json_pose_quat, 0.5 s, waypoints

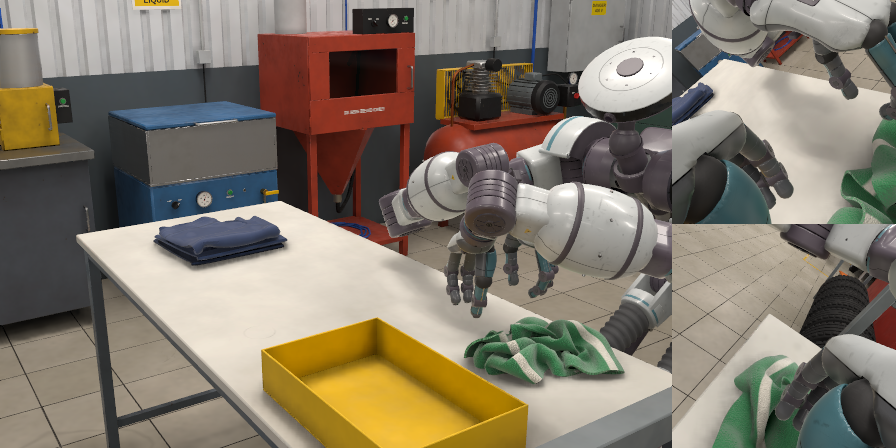R 622 115 116, -1 -1 -100, -1 100 -1, 45, tips 21 25 153, 30 91 154, 6 91 155. L 802 145 129, -1 -3 -100, 36 93 -3, 40, tips 22 -28 153, 30 -88 154, 6 -88 155. Base. Camera 1694 1080 658, -52 -81 -29, -84 54 -1
{"right": {"position": [0.622, 0.115, 0.116], "rotation": [0.004, 0.007, -1.000, 0.004], "gripper": 0.045, "thumb": [0.021, 0.025, 0.153], "index": [0.030, 0.091, 0.154], "middle": [0.006, 0.091, 0.155]}, "left": {"position": [0.802, 0.145, 0.129], "rotation": [0.000, -0.182, -0.983, 0.014], "gripper": 0.040, "thumb": [0.022, -0.028, 0.153], "index": [0.030, -0.088, 0.154], "middle": [0.006, -0.088, 0.155]}, "base": [0.000, 0.000, 0.000]}

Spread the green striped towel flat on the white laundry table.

{"right": {"position": [0.597, 0.114, 0.068], "rotation": [0.006, -0.004, -1.000, -0.025]}, "left": {"position": [0.786, 0.147, 0.092], "rotation": [0.002, -0.281, -0.960, 0.003], "thumb": [0.022, -0.027, 0.153], "index": [0.030, -0.087, 0.154], "middle": [0.006, -0.088, 0.154]}}
